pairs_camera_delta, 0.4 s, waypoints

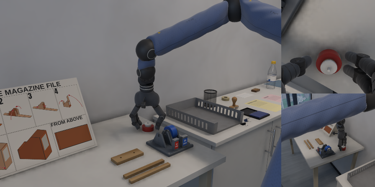R 33 143 1239, 4 90 43, -96 -9 27, 65, tips 0 -45 176, 15 43 178, -15 43 178. Camera 513, -1 -96 -28

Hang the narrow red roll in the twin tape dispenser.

position x=+0 y=+5 z=+1 rotation rx=+0.2 ry=+0.0 rz=-0.1 grip=+2 thumb thumb_x=+0 thumb_y=-1 thumb_z=+0 index index_x=+0 index_y=+1 index_z=+0 middle middle_x=+0 middle_y=+1 middle_z=+0
